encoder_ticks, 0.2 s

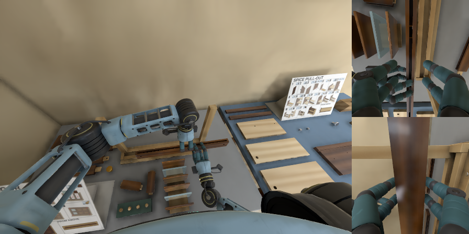R joints -29 30 -39 108 -108 -51 -60, 379 -168 889, 100 -1 0, 0 0 -100, 42, tips 18 -28 131, 19 30 131, -19 30 131, -19 -28 131. L joints 69 1 -83 88 -113 95 84, 385 -93 959, 2 -1 -100, 100 -1 2, 46, tips 19 31 131, 19 -31 131, -19 -31 131, -19 31 131. Torso joints 771. Base. Camera 129 -13 1467, 63 -10 -77, -16 -99 0
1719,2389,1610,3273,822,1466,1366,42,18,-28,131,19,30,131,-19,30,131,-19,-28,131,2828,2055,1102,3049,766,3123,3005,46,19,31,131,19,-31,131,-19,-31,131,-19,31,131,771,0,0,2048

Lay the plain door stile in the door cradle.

1719,2389,1609,3274,822,1465,1369,27,18,-3,123,19,-13,110,-19,-13,110,-19,12,111,2814,2056,1087,3038,753,3104,3000,37,19,26,131,19,-26,131,-19,-26,131,-19,26,131,771,0,0,2048
